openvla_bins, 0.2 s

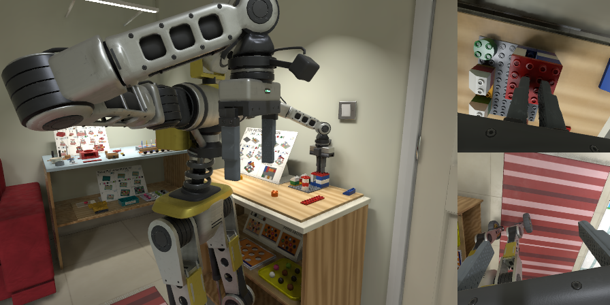R 36 16 415, 2 98 18, -52 16 -84, 110. L 461 87 1358, 1 98 18, 58 14 -80, 13. Base. Camera 442, -2 -98 -18

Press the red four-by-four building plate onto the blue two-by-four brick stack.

128 128 128 128 128 128 255 129 119 118 129 150 133 31 128 128 128
